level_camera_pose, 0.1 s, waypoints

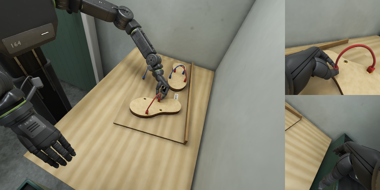R -198 392 160, 0 100 0, 86 0 -52, 81, tips 13 -10 103, 18 89 104, 3 90 105, -11 90 102, -24 88 86. L 135 573 511, -25 77 -59, -92 0 39, 1, tips 13 -30 104, 13 -51 105, 6 -37 53, -8 -35 48, -18 -35 43. Base. Camera 638, 5 74 67, 100 -7 0
R450598290500600500586500448081t500500500i500500500m500500500r500500500l500500500 L534643378475577441408500539001t500500500i500500500m500500500r500500500l500500500 B500500500

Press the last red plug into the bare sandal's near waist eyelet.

R451598290 L534644378475577441408500539000t501488496i502512496r500501501l501501501
